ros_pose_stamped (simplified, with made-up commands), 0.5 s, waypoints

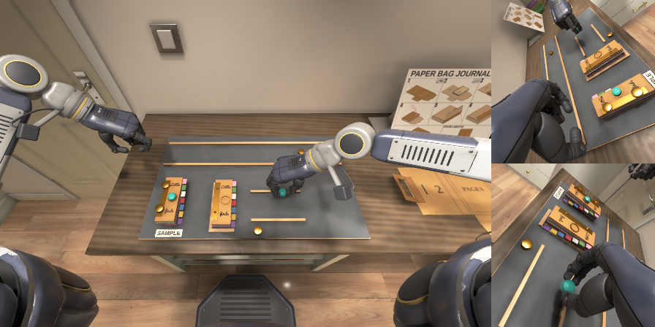R 373 -106 977, 0 0 -100, 9 100 0, 14, tips 15 31 124, 24 60 125, 6 61 126, -10 42 56, -22 42 51. L 441 295 1068, 0 0 -100, -9 100 0, 13, tips 17 -28 106, 17 -67 107, 6 -44 74, -10 -40 66, -21 -39 60. Base. Head 0 54. Camera 108 0 1479, 58 0 -81, 0 -100 0
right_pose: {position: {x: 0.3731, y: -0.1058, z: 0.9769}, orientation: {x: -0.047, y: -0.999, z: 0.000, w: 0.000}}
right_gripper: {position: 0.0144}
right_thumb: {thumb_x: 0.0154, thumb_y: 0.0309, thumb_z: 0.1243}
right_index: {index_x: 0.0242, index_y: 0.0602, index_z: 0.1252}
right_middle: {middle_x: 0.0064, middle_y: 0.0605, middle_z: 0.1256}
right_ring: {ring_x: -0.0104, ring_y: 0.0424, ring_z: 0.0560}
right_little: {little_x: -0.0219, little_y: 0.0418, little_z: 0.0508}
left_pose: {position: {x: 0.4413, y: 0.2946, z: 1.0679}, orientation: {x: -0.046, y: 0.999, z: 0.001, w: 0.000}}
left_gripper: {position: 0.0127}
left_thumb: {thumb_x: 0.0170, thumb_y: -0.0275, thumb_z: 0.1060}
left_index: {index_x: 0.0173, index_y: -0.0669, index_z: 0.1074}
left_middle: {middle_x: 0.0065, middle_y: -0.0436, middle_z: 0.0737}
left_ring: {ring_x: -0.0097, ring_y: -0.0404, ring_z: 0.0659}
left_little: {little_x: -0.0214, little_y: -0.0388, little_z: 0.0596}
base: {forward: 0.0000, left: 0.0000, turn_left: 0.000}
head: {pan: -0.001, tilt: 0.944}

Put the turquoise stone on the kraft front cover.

right_pose: {position: {x: 0.3643, y: 0.0173, z: 0.9767}, orientation: {x: -0.012, y: -1.000, z: -0.005, w: 0.002}}
right_gripper: {position: 0.0001}
right_thumb: {thumb_x: 0.0163, thumb_y: 0.0448, thumb_z: 0.1201}
right_index: {index_x: 0.0230, index_y: 0.0543, index_z: 0.1232}
right_middle: {middle_x: 0.0060, middle_y: 0.0525, middle_z: 0.1225}
right_ring: {ring_x: -0.0106, ring_y: 0.0423, ring_z: 0.0560}
right_little: {little_x: -0.0215, little_y: 0.0416, little_z: 0.0512}
left_pose: {position: {x: 0.4405, y: 0.2947, z: 1.0681}, orientation: {x: -0.045, y: 0.999, z: 0.001, w: 0.001}}
left_gripper: {position: 0.0131}
left_thumb: {thumb_x: 0.0169, thumb_y: -0.0276, thumb_z: 0.1060}
left_index: {index_x: 0.0180, index_y: -0.0668, index_z: 0.1074}
left_middle: {middle_x: 0.0065, middle_y: -0.0436, middle_z: 0.0739}
left_ring: {ring_x: -0.0097, ring_y: -0.0405, ring_z: 0.0660}
left_little: {little_x: -0.0212, little_y: -0.0388, little_z: 0.0596}
base: {forward: 0.0000, left: 0.0001, turn_left: 0.000}
